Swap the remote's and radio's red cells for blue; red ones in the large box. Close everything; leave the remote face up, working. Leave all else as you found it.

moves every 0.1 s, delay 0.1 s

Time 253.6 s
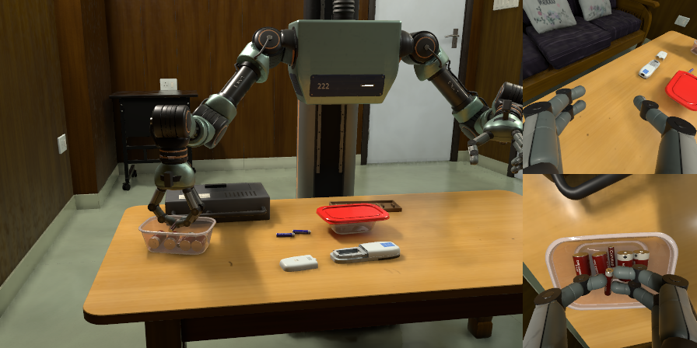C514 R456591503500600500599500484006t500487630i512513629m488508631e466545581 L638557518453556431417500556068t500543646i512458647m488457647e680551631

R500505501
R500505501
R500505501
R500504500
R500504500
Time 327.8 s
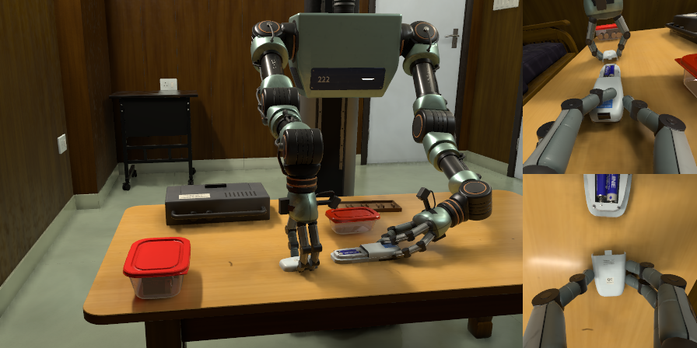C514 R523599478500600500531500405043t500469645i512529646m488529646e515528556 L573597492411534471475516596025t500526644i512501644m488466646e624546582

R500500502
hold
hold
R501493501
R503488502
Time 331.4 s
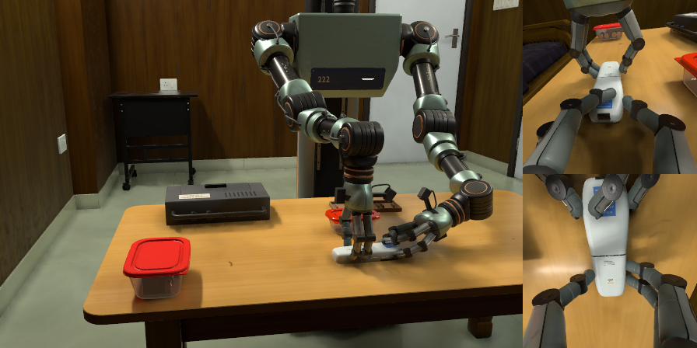C514 R552597486498600500520500402041t500471644i512529646m488529646e532532563 L573597492411535471475517596025t500525644i512501644m488465646e625546583

R512499505500500498500
R514499505
R515499505 Lm500532490
R515499505
R511500504 Lt500479493i500512493m500528494
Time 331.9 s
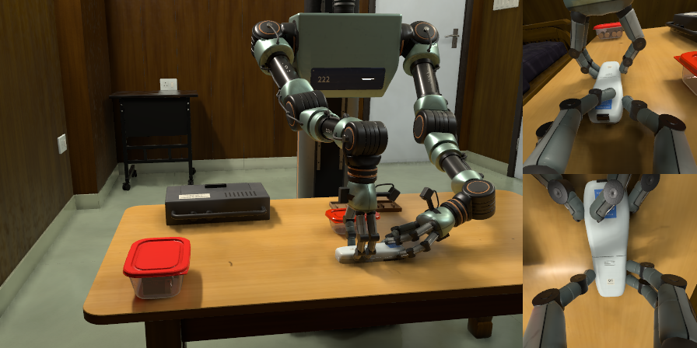C514 R554596486498600499519500402041t500471644i512529646m488529646e533532563 L575597492411535471475517595025t500524643i512500644m488464646e625546583

R504500503
R498499502
R498499502
hold
Lt500478492i500507496
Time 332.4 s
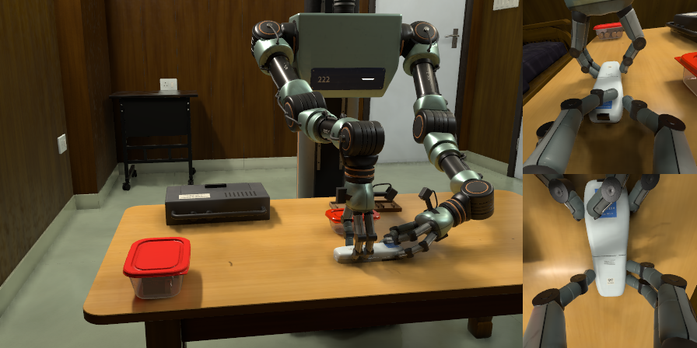C514 R553596486499600500520500402041t500471644i512529646m488529646e532533563 L574597492411535471475516595024t500525644i512504642m488465647e625546583

R504500502
Li500505497m500528493
hold
Rt500522493i500482495m500482495 Lt500483494i500503499m500522495
Rt500508498i500494499m500494499 Lt500494498i500501500m500508499
Rt500499500i500501500m500501500 Lt500501500i500499501m500499500
Rt500498500i500502500m500502500 Lt500502500i500497501m500498500
R503499502t500498500i500502500m500503500 Lt500503500i500495501m500497500
Lt500504500i500494501m500497500
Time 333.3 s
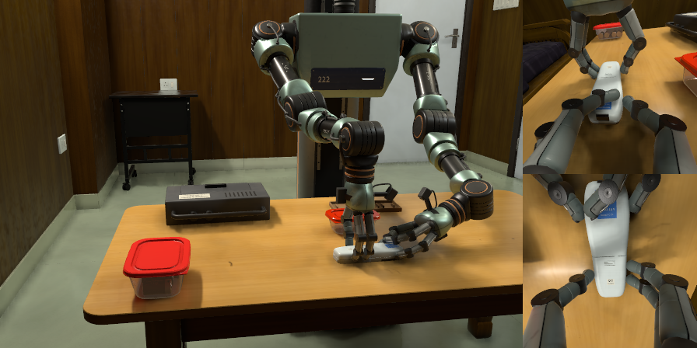C514 R553597486499600500520500402046t500469645i512532646m488532647e532533563 L573597492411535471475516596027t500527644i512504641m488461647e624546583

Rt500499500i500501500m500501500 Lt500514501i500474503m500489500
Lt500516502i500458505m500485500
R500499501 Lt500512501i500465504m500490499
Rt500499500 Lt500505501i500475502m500498500
Rt500498500 Lm500504500
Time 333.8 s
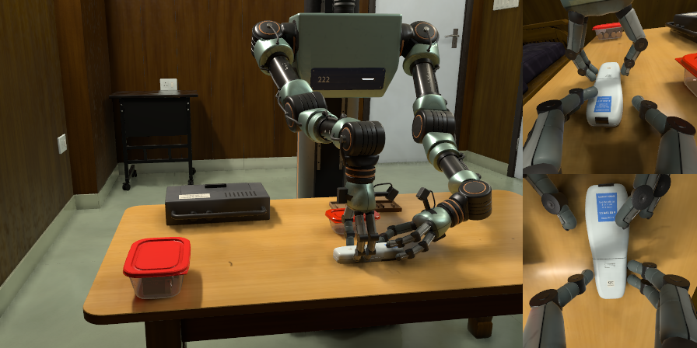C514 R554597487499600500520500402048t500468645i512533646m488533646e532533563 L573597492411535471476516596068t500542645i512466646m488448647e624546583

Rt500498501 Lm500506500
Lm500507500
R498499500 Lm500506500
R496500499500500499500 L500498501
R495501499
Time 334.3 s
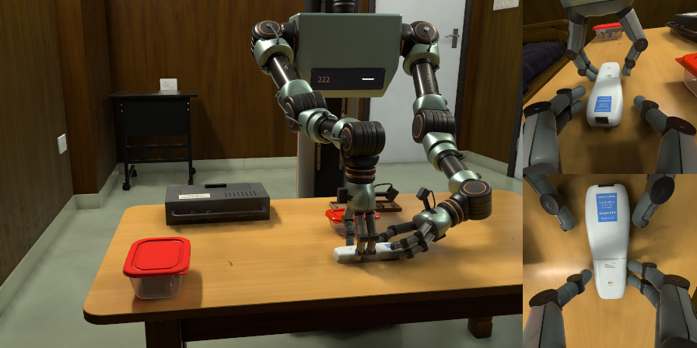C514 R553597486499600500520500402050t500466645i512533646m488533646e532532563 L573597492411535471476517596068t500543646i512459647m488456647e624546583

R495501499 L501498501
L506497502m500501500
R498499500 L513495503500501500500
L520492504500502500500
L525491505500502500500
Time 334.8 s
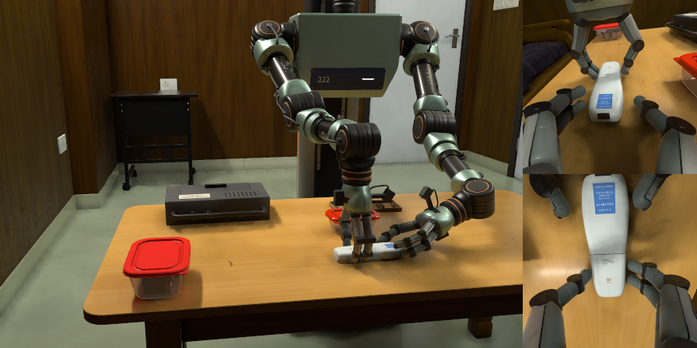C514 R552597486500600500520500402050t500466646i512533646m488533646e531532562 L576596493411535472476516596068t500543646i512459647m488458647e627547583

L527491505500502500500
L525491505500502500500
L516493503
hold
hold
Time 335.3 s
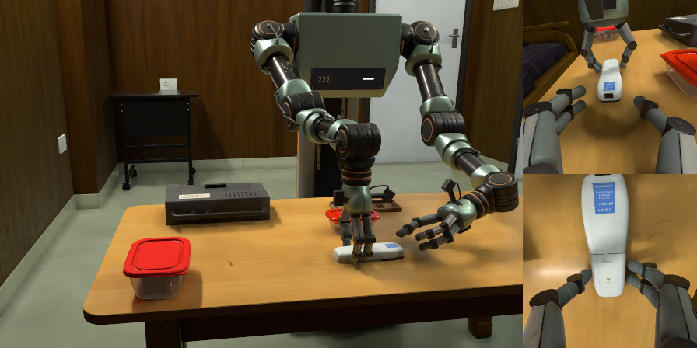C514 R552597486500600500520500402050t500466646i512533646m488533646e531532562 L587593494410535474479516596068t500543646i512459647m488458647e632548585

hold
Rt500505500i500496500m500495500
hold
Rt500505500i500495500m500495500
Rt500501500i500500501m500499500
Rt500509498i500494499m500494499
Rt500517495i500488497m500487497
Rt500523492i500483495m500483495
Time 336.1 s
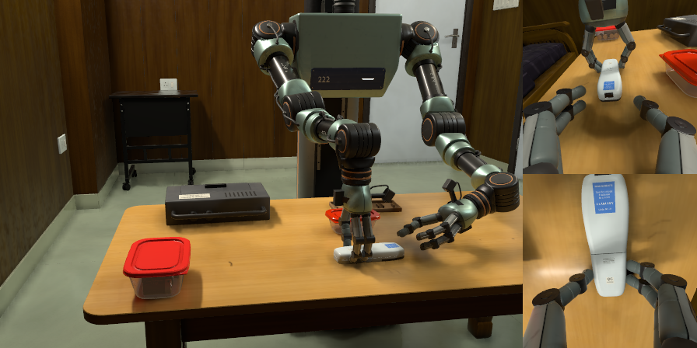C514 R552597486500600500520500402043t500470645i512530647m488530647e531532562 L587593494410535474479516596068t500543646i512459647m488458647e632548585

hold
Rt500522493i500483496m500482495
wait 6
R500489502 L500479505500503509500t500499500i500501500m500501500
R500481503500500498500 L500460510501505518500
R503474507501501487500 L501448512502506523500
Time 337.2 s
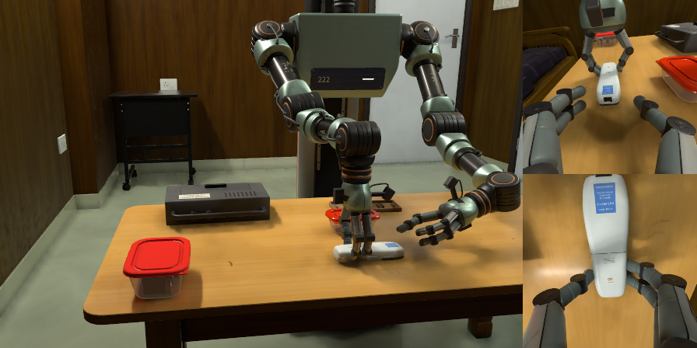C514 R552594486501600500520500402042t500471645i512530646m488529646e531533563 L587585496406524478480513597067t500542646i512459647m488458647e633548585

R506474511503503474500 L500450513502506523500m500501500
R508472514504503466500 L499449512502506524500
R509473516505502463500 L499451512502505524500
R510473518506502461500 L499449512502505524500
R510473518507503461500 L499453512502505522500
